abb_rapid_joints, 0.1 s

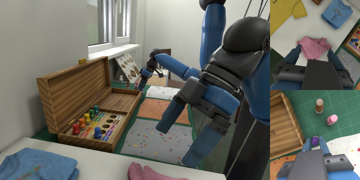R joints 55 -12 124 5 -92 -14, 291 -486 53, 26 -22 -94, -65 -76 0, 31. L joints 9 4 132 5 -104 -7, 501 260 195, 52 0 -85, -1 -100 0, 94. Torso joints 640. Base. Camera 670 500 391, -30 -90 -33, -95 31 4
T_ROB_R: MoveAbsJ [55.2,-12.2,123.5,4.8,-91.9,-13.9], vmax, fine, tool0;
T_ROB_R: g_MoveTo 31.0;
T_ROB_L: MoveAbsJ [8.5,3.5,132.2,4.8,-104.4,-6.6], vmax, fine, tool0;
T_ROB_L: g_MoveTo 94.0;
Set_torso [640.2];
Set_base [0.0,0.0,0.0];

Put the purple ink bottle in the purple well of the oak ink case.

T_ROB_R: g_MoveTo 25.0;
